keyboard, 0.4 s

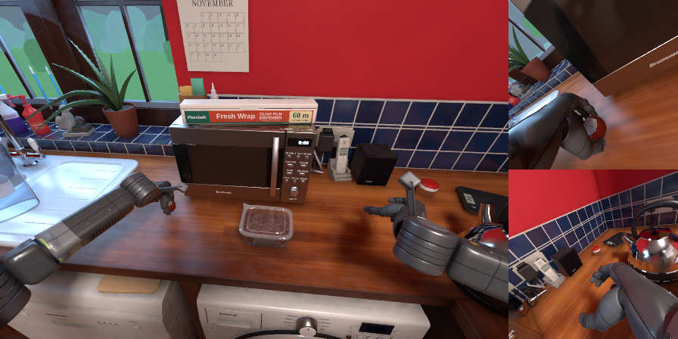R 331 397 407, -21 58 79, 97 0 26, 60, tips 15 9 125, 23 84 126, 6 84 126, -10 40 66, -21 39 60. L -302 538 556, -2 99 12, 17 12 -98, 39, tips 15 -18 124, 21 -72 125, 4 -72 125, -12 -66 122, -28 -68 109. Base. Head 0 34. Camera 1494, 0 57 82, 100 0 0

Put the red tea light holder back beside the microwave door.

L> d75 s18 x15
